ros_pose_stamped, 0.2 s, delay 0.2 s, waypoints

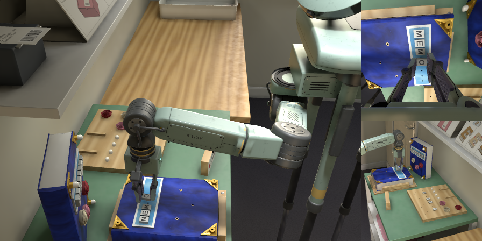R 638 378 118, 0 1 -100, 100 -7 0, 23. Base. Camera 473 1080 867, 8 -81 -58, -100 -10 -1
pose: {position: {x: 0.6376, y: 0.3779, z: 0.1177}, orientation: {x: -0.730, y: -0.684, z: -0.003, w: 0.003}}
gripper: {position: 0.0230}
base: {forward: 0.0000, left: 0.0000, turn_left: 0.000}

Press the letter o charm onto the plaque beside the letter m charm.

pose: {position: {x: 0.6368, y: 0.3767, z: 0.1157}, orientation: {x: -0.729, y: -0.684, z: -0.003, w: 0.003}}
gripper: {position: 0.0002}
base: {forward: 0.0004, left: 0.0007, turn_left: 0.000}
